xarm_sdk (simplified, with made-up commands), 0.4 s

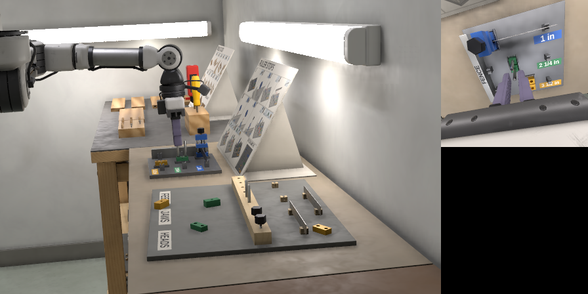R 610 352 73, 3 0 -100, 0 -100 0, 15. Base. Camera 511 -1314 404, 12 97 -21, 99 -14 -5
arm.set_servo_cartesian([610.1, 351.6, 72.9, -180.0, -1.7, -0.2])
arm.set_gripper_position(116)
base.move(0.0, 0.0, 0.0)

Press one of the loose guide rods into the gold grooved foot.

arm.set_servo_cartesian([617.1, 323.2, 94.6, -180.0, -1.7, -0.2])
arm.set_gripper_position(154)
